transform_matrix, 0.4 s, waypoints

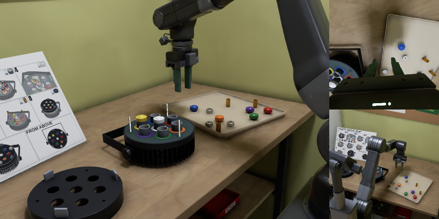R 598 -114 122, 0 0 -100, -2 -100 0, 40. Base. Camera -49 677 414, 64 -69 -34, -74 -67 -4
matrix: 1.000 -0.020 -0.002 0.598 -0.020 -1.000 0.003 -0.114 -0.002 -0.002 -1.000 0.122; gripper: 0.040
base: 0.000 0.000 0.000

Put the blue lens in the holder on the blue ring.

matrix: 1.000 -0.004 0.005 0.612 -0.004 -1.000 0.001 -0.186 0.005 -0.001 -1.000 0.090
